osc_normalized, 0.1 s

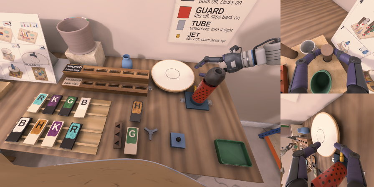R 530 -184 95, 20 72 -66, -5 -67 -74, 36, tips 0 -26 146, 0 26 147. L 305 839 95, 28 72 -64, 93 -36 0, 29, tips 0 23 146, 0 -22 146. Base. Camera 96 15 478, 55 10 -83, 18 -98 0

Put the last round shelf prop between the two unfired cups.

[0.020, 0.004, 0.005, 0.000, 0.000, 0.000, 0.42, 0.000, 0.000, 0.000, 0.000, 0.000, 0.000, 0.000, 0.000, 0.000, 0.000, 0.000, 0.000, 0.78, 0.000, 0.013, 0.005, 0.000, -0.015, 0.006, 0.000, 0.000, 0.000]
